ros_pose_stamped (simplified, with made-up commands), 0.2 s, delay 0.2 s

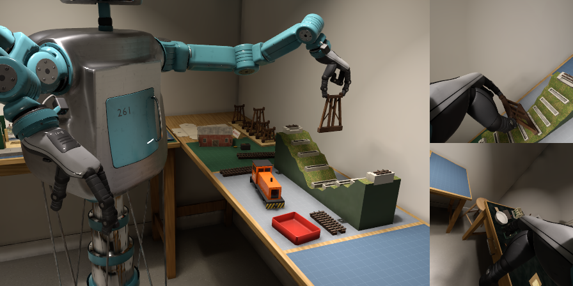R 372 -427 308, 0 0 -100, 100 0 0, 96, tips 15 -12 123, 21 106 124, 4 106 125. L 567 453 374, 0 0 -100, -65 -76 0, 37, tips 15 -11 124, 15 -81 125, 6 -45 63. Base. Camera 803 -803 608, -44 84 -32, 88 47 2
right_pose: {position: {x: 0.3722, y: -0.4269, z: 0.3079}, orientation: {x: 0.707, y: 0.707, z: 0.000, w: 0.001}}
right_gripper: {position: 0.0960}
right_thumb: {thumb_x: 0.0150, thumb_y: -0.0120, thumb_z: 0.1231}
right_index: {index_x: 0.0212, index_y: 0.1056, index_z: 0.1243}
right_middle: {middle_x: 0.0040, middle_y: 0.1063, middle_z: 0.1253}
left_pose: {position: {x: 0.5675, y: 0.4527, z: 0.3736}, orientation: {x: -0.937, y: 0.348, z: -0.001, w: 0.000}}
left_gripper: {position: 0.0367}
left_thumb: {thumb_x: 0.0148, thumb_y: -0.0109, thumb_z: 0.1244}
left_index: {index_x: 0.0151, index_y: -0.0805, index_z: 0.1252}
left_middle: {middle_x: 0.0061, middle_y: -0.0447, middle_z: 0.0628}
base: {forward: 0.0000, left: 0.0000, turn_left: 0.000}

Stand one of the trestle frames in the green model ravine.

right_pose: {position: {x: 0.3718, y: -0.4286, z: 0.3073}, orientation: {x: 0.707, y: 0.707, z: 0.000, w: 0.000}}
left_pose: {position: {x: 0.6034, y: 0.4654, z: 0.3141}, orientation: {x: -0.936, y: 0.353, z: 0.003, w: 0.003}}
left_gripper: {position: 0.0212}
left_thumb: {thumb_x: 0.0161, thumb_y: -0.0253, thumb_z: 0.1226}
left_index: {index_x: 0.0163, index_y: -0.0675, index_z: 0.1236}
left_middle: {middle_x: 0.0061, middle_y: -0.0447, middle_z: 0.0627}
base: {forward: -0.0001, left: -0.0006, turn_left: -0.001}
